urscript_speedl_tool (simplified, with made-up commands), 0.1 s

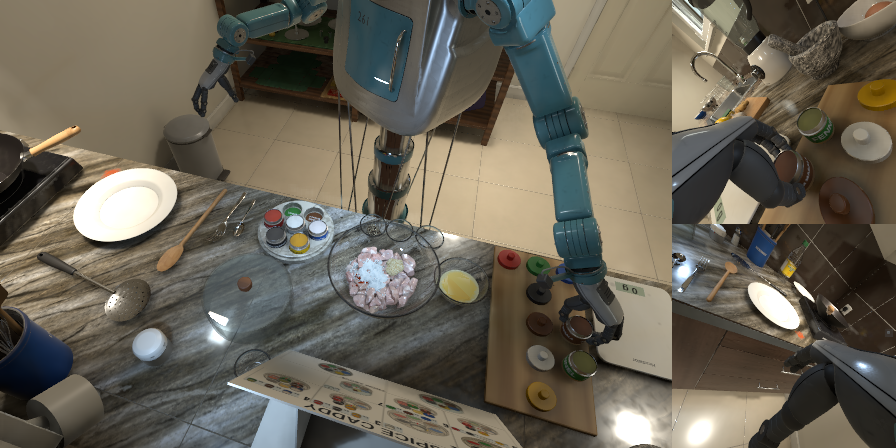R -372 693 1041, 0 100 0, -79 0 -61, 96, tips 15 -12 123, 21 106 124, 4 106 125. L 497 749 331, 0 100 0, -72 0 70, 43, tips 15 -18 124, 24 -76 125, 6 -76 125. Base. Camera 796, -1 78 63, 100 1 0

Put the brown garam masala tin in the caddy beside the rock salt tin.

right: speedl(in_tool([0.000, 0.000, 0.000, 0.00, 0.00, 0.00]), a=5)
right: rq_move(0)
right: set_thumb([0.000, 0.000, 0.000])
right: set_index([0.000, 0.000, 0.000])
right: set_middle([0.000, 0.000, 0.000])
left: speedl(in_tool([0.000, 0.000, 0.000, 0.00, 0.00, 0.00]), a=5)
left: rq_move(181)
left: set_thumb([0.000, 0.000, 0.000])
left: set_index([0.000, 0.000, 0.000])
left: set_middle([0.000, 0.000, 0.000])
set_base([0.000, 0.000, 0.00])
